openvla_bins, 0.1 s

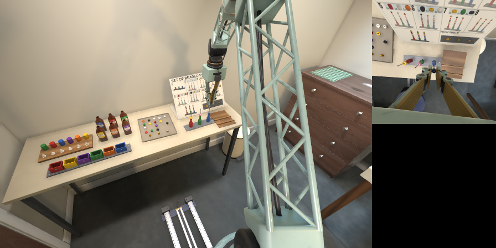R 163 -154 1093, 0 75 67, 94 -23 26, 14. Camera 803, 0 -74 -67

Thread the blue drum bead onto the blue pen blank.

128 132 131 128 128 128 14
